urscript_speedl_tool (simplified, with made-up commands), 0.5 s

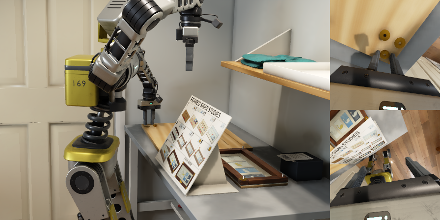R 82 166 1532, 0 100 0, -7 0 -100, 110. L -70 570 2452, 0 100 0, -89 0 -45, 29. Base. Camera 600, 1 20 98, 100 -3 0

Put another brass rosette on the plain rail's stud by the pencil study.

right: speedl(in_tool([0.000, 0.000, 0.000, 0.00, 0.00, 0.00]), a=5)
right: rq_move(0)
left: speedl(in_tool([0.000, 0.001, 0.000, 0.00, 0.00, 0.00]), a=5)
left: rq_move(211)
set_base([0.000, 0.000, 0.000])
